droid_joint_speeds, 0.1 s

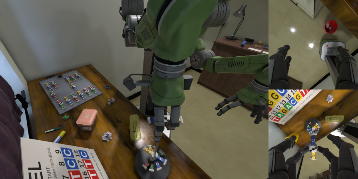R joints -23 51 50 13 120 151 -57, 614 45 308, -1 5 -100, -95 -32 0, 87, tips 18 -55 147, 18 48 149, -18 18 146, -18 -18 146. L joints 35 -38 90 67 105 165 160, 359 390 156, 0 0 -100, 0 -100 0, 126, tips 18 74 147, 18 -74 147, -18 -74 147, -18 74 147. Torso joints 678. Base. Camera 840 27 579, -76 -19 -63, -27 96 3

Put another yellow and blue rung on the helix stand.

[0.00, 0.00, 0.00, 0.00, 0.00, 0.00, 0.00, 0.28, 0.000, 0.000, 0.000, 0.000, 0.000, 0.000, 0.000, 0.000, 0.000, 0.000, 0.000, 0.000, 0.00, 0.00, 0.00, 0.00, 0.00, 0.00, 0.00, 0.00, 0.000, 0.000, 0.000, 0.000, 0.000, 0.000, 0.000, 0.000, 0.000, 0.000, 0.000, 0.000, 0.000, 0.000, 0.000, 0.00]
